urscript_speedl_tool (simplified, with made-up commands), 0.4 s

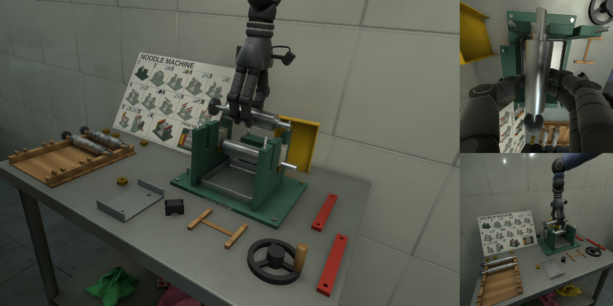R 64 198 664, -1 100 0, -52 -1 -86, 34, tips 0 -28 176, 15 28 178, -15 28 178. Camera 1193, 4 42 91, 100 -8 0

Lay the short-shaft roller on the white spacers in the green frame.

speedl(in_tool([0.001, 0.000, 0.065, 0.00, 0.00, 0.00]), a=5)
rq_move(223)
set_thumb([0.000, 0.000, 0.000])
set_index([0.000, 0.000, 0.000])
set_middle([0.000, 0.000, 0.000])
